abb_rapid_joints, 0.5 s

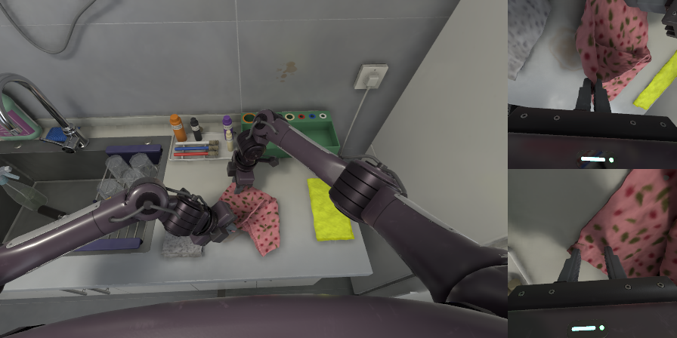R joints 53 -1 -59 36 -68 -30 9, 540 35 16, -3 25 -97, -99 -15 0, 35. L joints 32 46 -65 116 -55 -36 -20, 367 50 79, 19 -38 -91, 47 -78 42, 4. Torso joints 822. Base. Camera 127 -2 722, 56 -3 -83, -5 -100 0
T_ROB_R: MoveAbsJ [53.4,-1.0,-58.8,36.4,-67.9,-29.8,8.7], vmax, fine, tool0;
T_ROB_R: g_MoveTo 35.4;
T_ROB_L: MoveAbsJ [32.5,46.0,-65.4,116.0,-55.3,-35.9,-19.7], vmax, fine, tool0;
T_ROB_L: g_MoveTo 4.1;
Set_torso [822.5];
Set_base [0.0,0.0,0.0];

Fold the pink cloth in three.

T_ROB_R: MoveAbsJ [53.4,-1.2,-59.0,35.9,-67.7,-29.8,8.3], vmax, fine, tool0;
T_ROB_R: g_MoveTo 32.0;
T_ROB_L: MoveAbsJ [32.5,46.0,-65.4,116.0,-55.4,-35.9,-19.7], vmax, fine, tool0;
T_ROB_L: g_MoveTo 5.8;
Set_base [0.0,0.1,0.0];
